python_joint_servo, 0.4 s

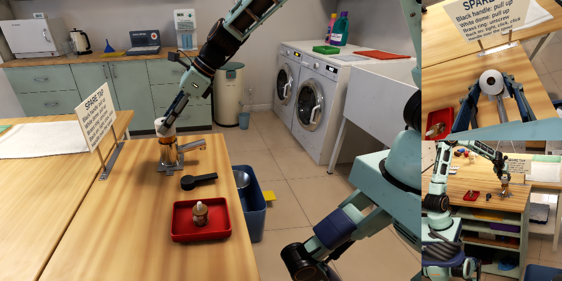R joints 15 27 -36 105 69 36 96, 543 -356 926, 61 -13 -78, -21 -98 0, 57. Torso joints 241. Base. Camera 563 258 1206, -21 -84 -50, -96 27 -4
arm.servo_j([0.257, 0.468, -0.624, 1.840, 1.213, 0.633, 1.675])
arm.gripper.move(0.057)
torso.move(0.241)
base.move(0.000, 0.000, 0.000)

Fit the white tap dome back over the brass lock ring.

arm.servo_j([0.265, 0.509, -0.616, 1.860, 1.310, 0.620, 1.579])
arm.gripper.move(0.047)
